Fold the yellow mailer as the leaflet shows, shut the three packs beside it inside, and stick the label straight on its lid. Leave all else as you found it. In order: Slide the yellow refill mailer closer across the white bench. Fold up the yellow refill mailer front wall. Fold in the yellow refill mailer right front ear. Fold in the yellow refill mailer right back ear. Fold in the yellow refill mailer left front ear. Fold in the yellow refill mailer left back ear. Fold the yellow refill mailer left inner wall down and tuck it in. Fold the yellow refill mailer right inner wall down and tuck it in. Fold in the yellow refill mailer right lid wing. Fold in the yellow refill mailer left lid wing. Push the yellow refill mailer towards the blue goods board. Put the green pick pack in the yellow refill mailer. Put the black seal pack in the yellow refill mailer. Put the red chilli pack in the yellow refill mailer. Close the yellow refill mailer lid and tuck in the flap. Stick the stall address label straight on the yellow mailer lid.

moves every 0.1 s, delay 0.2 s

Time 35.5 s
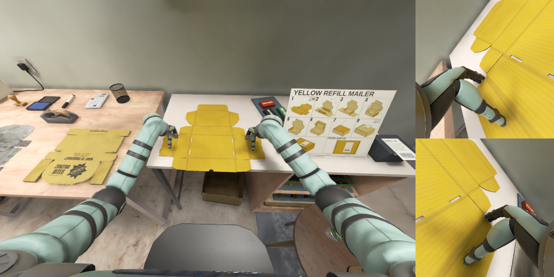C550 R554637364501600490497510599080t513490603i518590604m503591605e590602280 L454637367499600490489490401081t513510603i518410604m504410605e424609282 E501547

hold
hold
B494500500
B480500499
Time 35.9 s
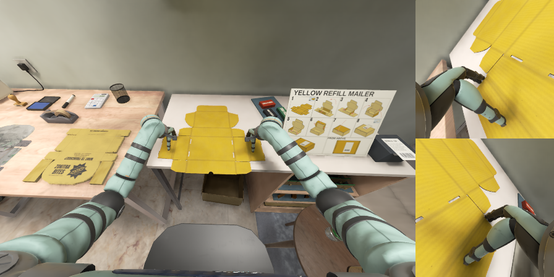C550 R554637362501599490497510599080t513490603i518589604m504590605e590602280 L453637365499599490490490401081t513510603i518411604m504411605e424610281 E501547

Rm501492501 Lm500507502 B466500499
Rm501488502 B459501499
Rm501487502 Lm500510503 B461501499
Rm500490502 B473500499
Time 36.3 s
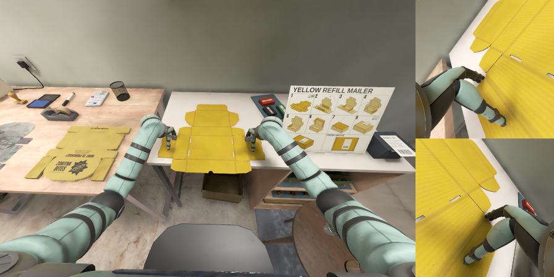C551 R554637361501600490497510599080t513489603i518590604m503594604e591602276 L453637364499600490490490401081t513510603i518410604m503408604e424610277 E501547

Ri500501500m500496501
Rm499504500 Li500499500m500498500
Rm499506499 Lm500497499
Rm499510499 Lm500492499
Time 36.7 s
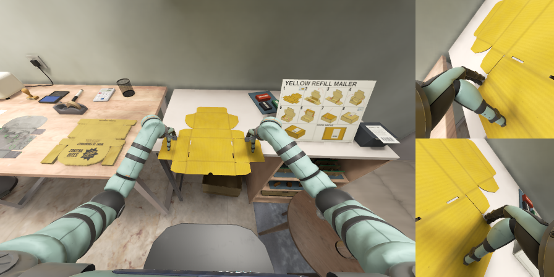C550 R554636364501599490497510599080t513490603i518588605m504582607e590603284 L453636367499599490490490401081t513511603i518412605m503416607e424610285 E501547

Rm499515499 Lm500486499
Rm499516499 Lm500484499
R500502499m499515498 Lm500484499
Rm500511498 Lm501487499
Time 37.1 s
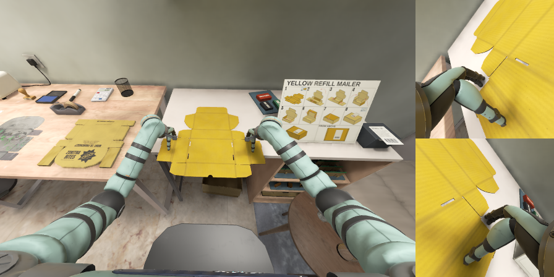C550 R554637362501599489497511599080t513490603i518588605m504582606e590602280 L453637365499599489490489401081t513510603i518412605m503420606e424610282 E501547

Rm500508499 Lm501489499
hold
R500500499500500500500m500503500 L500500499500500500500m500494499
R501502495m500501500 L501502495
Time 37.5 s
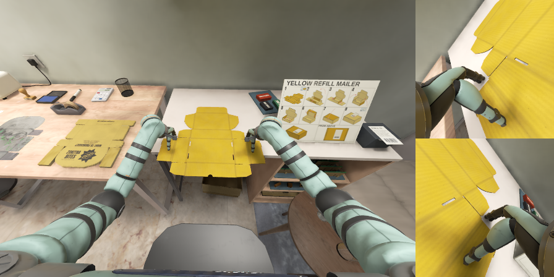C550 R554637362501599489497511599080t513489603i518588605m503594604e590602280 L453637365499599490490489401081t513511603i518412605m504408605e424610282 E501547

R501503493m500499501 L501503493m500499500
R500503496m500497501 L500503496m500502500
R499502500498500500500m500493502 L499502501498500500500m500507502
R499502503497499500500m500491503 L498502503497500500500m500509502
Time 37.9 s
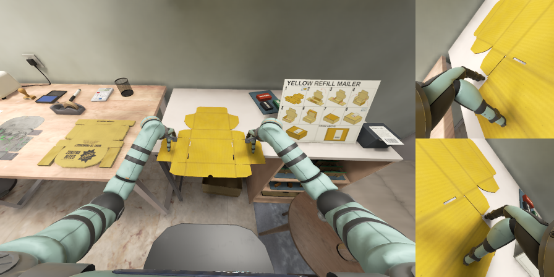C550 R554637361501600490497510599080t513489603i518588605m503599603e591603278 L454637364499600491490491401081t513511603i518412605m503400603e424611279 E501547

R499502504m501490503 L498502503m500510502
Rm501490503 Lm500511502
Rm501491502 Lm500511503
Rm501491502 Lm500511503
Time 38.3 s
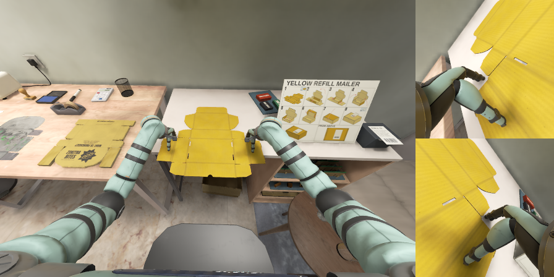C550 R554637363501599490496510599080t513489603i518588605m503595604e590602280 L453637365499599490490490401081t513511603i518412605m504404603e424610281 E501547

Rm502490502 Lm499512503
R499502497 L498501498m499512503
R499498497m502489503 L498494498m499512503
R499493497 L500489498m499511503
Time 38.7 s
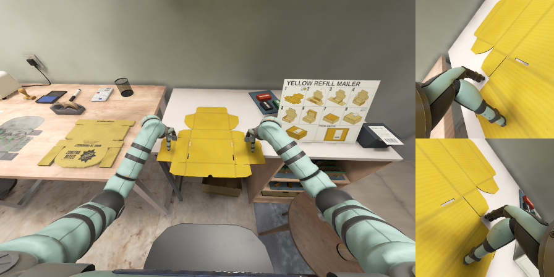C550 R554637363501599490496510599080t513490603i518588605m503593604e590602280 L453637365499600490490490401081t513510603i518412605m504407604e424610281 E501547

R498489497 L506489498499503500500m500501501
R494487494m500502499 L517493498500509500500m500495499
R484488484m499506499 L538496497501520499500m500493499
R473489473m499507499 L558498496502532497500m500495499
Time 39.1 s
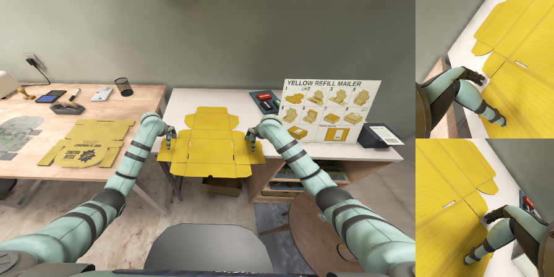C550 R553634361501599488496512599080t513490603i518588605m504582607e590602280 L455634364498599489486489402081t513510603i518412605m503417607e425609281 E501547

R463489463m499504499 L574500494504542496500
R457490456 L583500494505547496500
R455491450 L583499494504546496500e524474532
R457493447 L574500494503541496500e520465536
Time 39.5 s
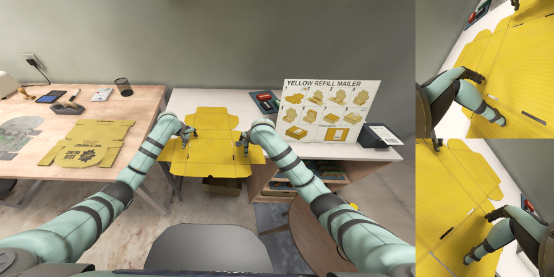C550 R540629349501599488496512599080t513490603i518588605m503589606e587606277 L482634363497600494438493421081t513511603i518412605m503411606e430607286 E501547

R464495447 L553501496503530497500e521471527
R473497446 L533501498502519497500e522483514
R482503441 L516504498501510498500
R488508441e495515460 L505508498
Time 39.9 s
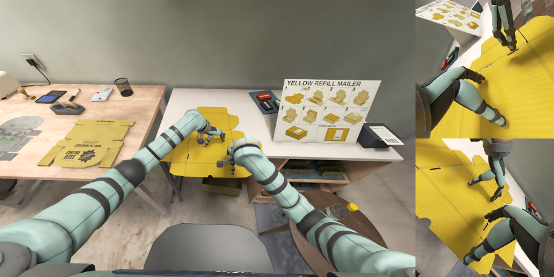C550 R523627326501599489496511599080t513489603i518588605m503589605e576614268 L510635362499600499407499464081t513511603i518412605m503411606e440595299 E501547

R492510452e502509469 L500511498
R495511467500498499500 L499511499
R499512482503493496500 L499511499
R503511493507486493500 Lm501500501
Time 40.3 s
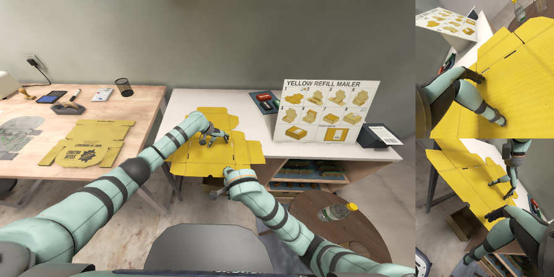C550 R518631305501599489496511599080t513489603i518588605m503589605e574621254 L513638362501600501405501469081t513511603i518412605m502410605e445594301 E501547

R507511497511478489500
R511511498515471485500 Lm502500501
R513510499519465481500e547463534
R514510501521462479500e543456537 Lm502499502
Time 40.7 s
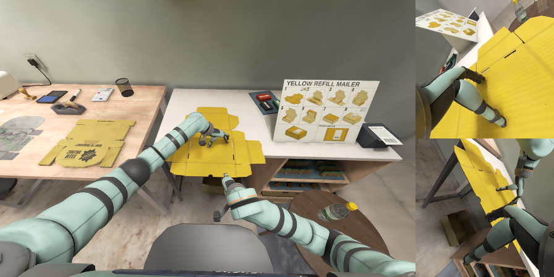C550 R520636302516599506471499596080t513489603i518588605m503589605e587617257 L513638363502600501405503469081t513512603i518412605m503411604e445594301 E501547

R515509504521461479500e536454534 Lt500498501
R515508507521462480500e529454530
R513506509518466482500e520459525
R510505509515472485500e513467520
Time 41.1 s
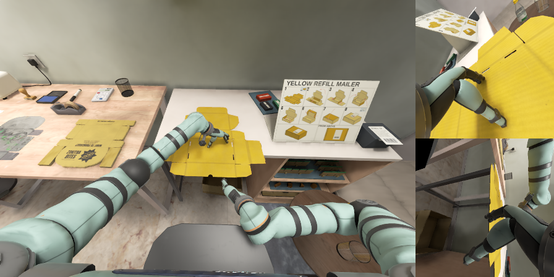C550 R527640304529582550422490562080t513489603i518588605m503589605e605599271 L513638363503600502405503469081t513512603i518412605m503411604e445594301 E501547

R506506507511479489500 Lt500498501
R504508507507487493500 Lm502498502
R502514512503494497500
R501516517
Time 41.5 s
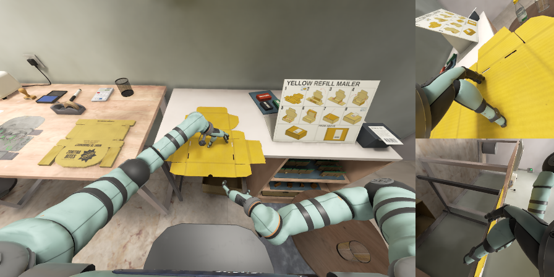C550 R530642308520563575404499527080t513489603i518588605m503589605e611585280 L513638363503600502405503469081t513511603i518412605m503411605e444594301 E501547

R501507523
R501495525e497487513 Lt499498501
R501481518499502500500e500484512
R500471509499504500500e503486507 Lt499497501
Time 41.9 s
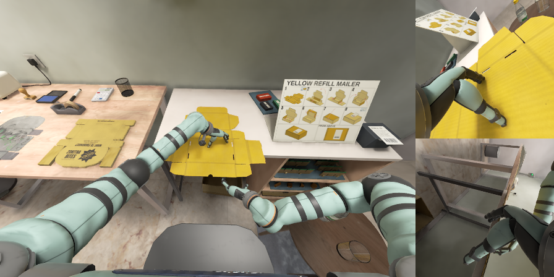C550 R531647316519561577403500524080t513489603i518588605m503589605e610584283 L513638363503600502405503468081t513511603i518412605m504411605e444594301 E501547

R499467504498507501500e502490504
R498468507497510501500e498494506 Lm501497501
R497473516495512500500m497501500e492496510
R496479525492513499500e488494515
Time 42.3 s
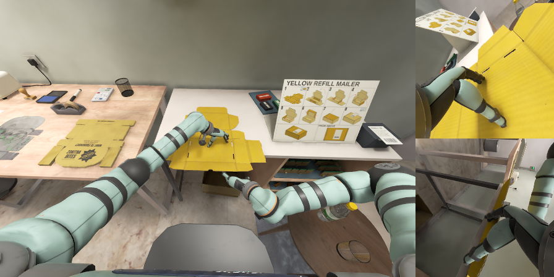C550 R530636320524563574405501531080t513489603i518588605m506589605e610578287 L513637363502600502405503468081t512512603i518412605m503411606e444594301 E501547

R496486531486514501500m496503500e486486519
R497493532481514503500 Lt501496501
R498498527482512504500m495505499 Lm503497500
R499502520486509504500m495506499
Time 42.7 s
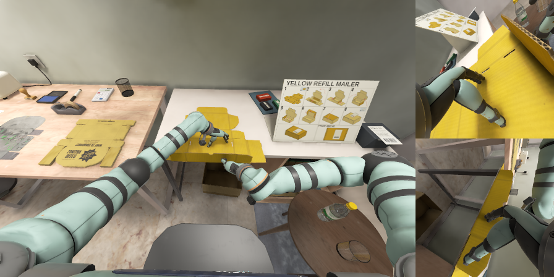C550 R529629329536574556412508547080t513489603i518588605m507586606e606574293 L513638363502600502405502468081t512510603i518412605m503410606e445594302 E501547

R501502511493505502500m494506499
Rm495506499 Lt500498501
Rm496506499
R502501500502500499500m497506499
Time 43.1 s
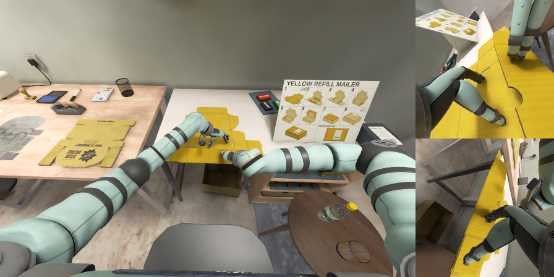C550 R528629334538584540416513553080t513489603i518588605m503588605e602569298 L513638363503600502405503468081t513510603i518412605m504410605e445594301 E501547

R503499493508497498500m498506499
R504499485514493497500
R505502477517489497500
R505505473517487499500i500501500e514515481
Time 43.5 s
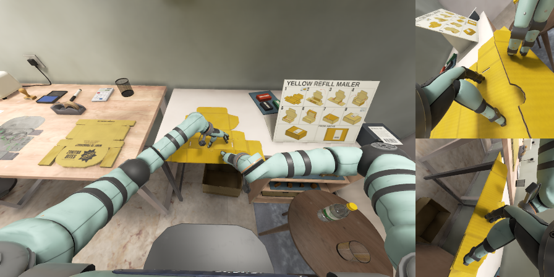C550 R529629332538579548415510551080t513489603i518588605m500591605e603570296 L513638363503600502405503468081t513510603i518412605m504410605e445594301 E501547

R505509476513488500500m501500500e513510483 Lm501498501
R507511482507491501500t500501500i500499500m503497500e512505486 Lt500498500
R513511490500495502500t500508502i500494502m504493501e514496488
R521512495495499503500t500503501i500498501m503493501e518487488
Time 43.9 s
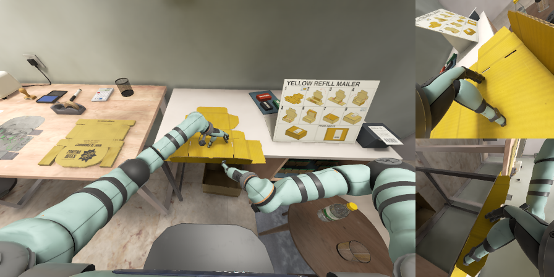C550 R530631322528566570407501537080t513489603i518589604m500593604e609576289 L513638363503600502405503468081t513510603i518412605m504410605e444594301 E501547

R530511497492500504500i500499501
R535511498491500505500t500501500i500498500m500496500 Lt499498501
R535511498491500505500t500506501i500499500m500499500
R529508499492501504500t500501500i500501500
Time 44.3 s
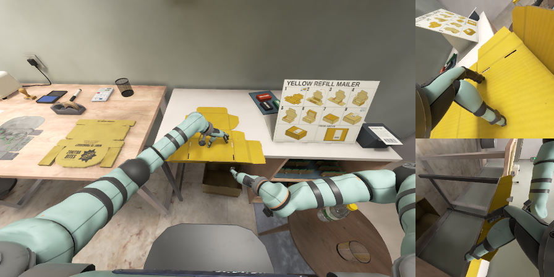C550 R540636320523572565406499534080t513493604i518585605m503586605e616571283 L513638363503600502405503469081t513511603i518412605m504410605e445594301 E501547

R515504500i500500499m500499500
Rt500498500i500499500 Lm501497501
R500499501
hold
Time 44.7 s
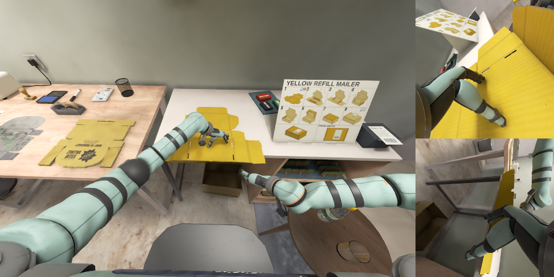C550 R550640319520579559406497535077t513495605i518584605m503585605e623564276 L513638363503600502405503468081t513511603i518412605m503411605e444594301 E501547

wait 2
R501500501 Lt500498500
R501501502
hold
Lm501497501
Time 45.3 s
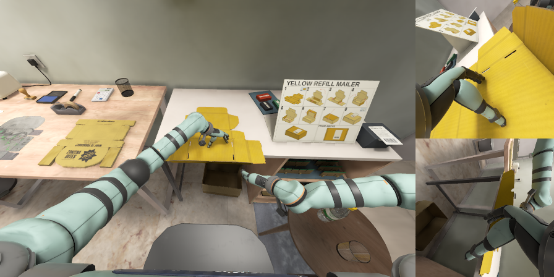C550 R550640319520579559406498535077t513495605i518584605m503584605e623564276 L513638363503600502405503469081t513511603i518412605m503411605e444594301 E501547

hold
Lt500497500
Lt500497501
Lt500496501
Lt501495501
Lt501494501
Lt501493501
hold
Lt501495501
